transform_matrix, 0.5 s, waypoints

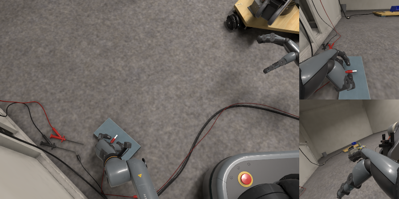R 559 -10 314, 4 91 -41, 97 6 23, 96, tips 17 -13 122, 29 106 124, 6 107 125, -18 107 121. L 331 550 70, 44 -32 -84, -44 -89 11, 14, tips 17 -25 108, 26 -68 109, 6 -44 75, -13 -41 67. Camera 105 436 1074, 37 -4 -93, -6 -100 2
right matrix: -0.236 0.971 0.039 0.559 0.405 0.062 0.912 -0.010 0.883 0.231 -0.408 0.314; gripper: 0.096; thumb: 0.017 -0.013 0.122; index: 0.029 0.106 0.124; middle: 0.006 0.107 0.125; ring: -0.018 0.107 0.121
left matrix: 0.784 -0.441 0.437 0.331 -0.324 -0.891 -0.317 0.550 0.529 0.107 -0.842 0.070; gripper: 0.014; thumb: 0.017 -0.025 0.108; index: 0.026 -0.068 0.109; middle: 0.006 -0.044 0.075; ring: -0.013 -0.041 0.067

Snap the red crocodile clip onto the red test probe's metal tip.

right matrix: -0.236 0.971 0.039 0.559 0.405 0.062 0.912 -0.010 0.884 0.231 -0.407 0.314
left matrix: 0.786 -0.439 0.436 0.342 -0.323 -0.892 -0.315 0.562 0.528 0.107 -0.843 0.046
